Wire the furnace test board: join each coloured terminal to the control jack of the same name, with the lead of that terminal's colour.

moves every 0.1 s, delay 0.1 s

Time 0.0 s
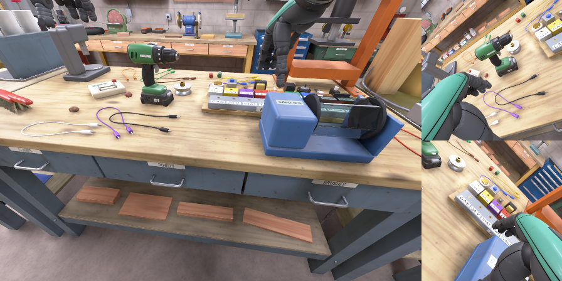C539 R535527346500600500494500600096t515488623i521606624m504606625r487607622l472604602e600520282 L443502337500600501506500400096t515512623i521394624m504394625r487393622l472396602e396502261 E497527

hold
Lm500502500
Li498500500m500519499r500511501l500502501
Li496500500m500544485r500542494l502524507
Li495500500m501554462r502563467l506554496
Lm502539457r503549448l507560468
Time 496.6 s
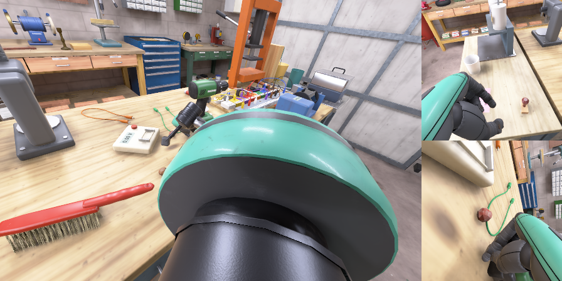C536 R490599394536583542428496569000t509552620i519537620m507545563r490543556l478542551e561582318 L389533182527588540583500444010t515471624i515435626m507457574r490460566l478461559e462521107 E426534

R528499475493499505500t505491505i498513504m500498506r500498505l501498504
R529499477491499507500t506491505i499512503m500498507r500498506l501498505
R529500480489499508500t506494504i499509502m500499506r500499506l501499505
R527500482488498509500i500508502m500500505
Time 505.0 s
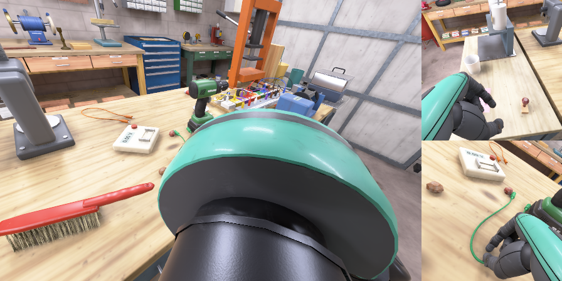C536 R516599359483598487424495565000t516539623i516557625m507544573r490541565l478539559e580578280 L389533182527588540583500444010t515471624i515435626m507457574r490460566l478461559e462521107 E426534

R530502498501504498500t498490502i499504500
R525502499501503498500
R516502499t497490502i500501500
Rt497490502i500499500
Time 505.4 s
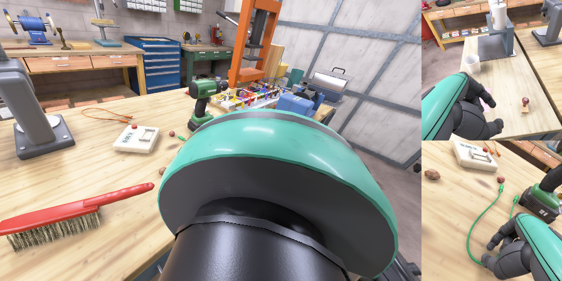C536 R528599357483598488427496569001t517536624i515561625m506544574r491541566l478539559e580576272 L389533182527588540583500444010t515471624i515435626m507457574r490460566l478461559e462521107 E426534

Rt496490502
Rt496490502
R504502501500501499500t496490501
R511502504502503498500t496490501i500501500e496505496
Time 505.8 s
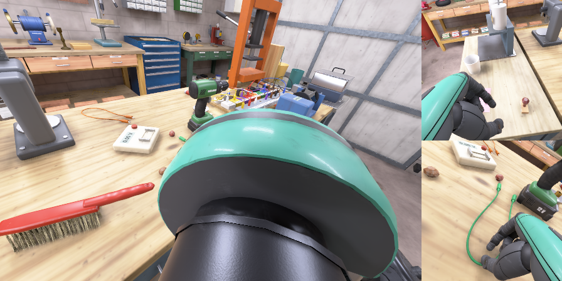C536 R529599357484598488428496569003t516534624i516560625m506544574r491541566l478539559e580576272 L389533182527588540583500444010t515471624i515435626m507457574r490460566l478461559e462521107 E426534

R518502508504505497500t496491501e492511495
R523503511504507496500t496493501e493509496
R526503515504508495500t496495501
R528503520504509495500t495496501
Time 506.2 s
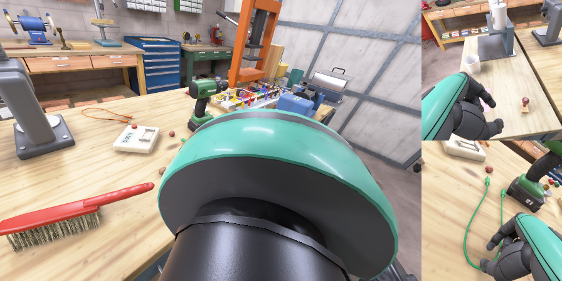C536 R538599362489599495434496575008t516529625i516560625m506544574r491541566l478539559e578578271 L389533182527588540583500444010t515471624i515435626m507457574r490460566l478461559e462521107 E426534

R530503524504510496500t495497501
R530503526503510496500t495498501
R530503527503510496500t496500500
R530503529503510496500t495501500
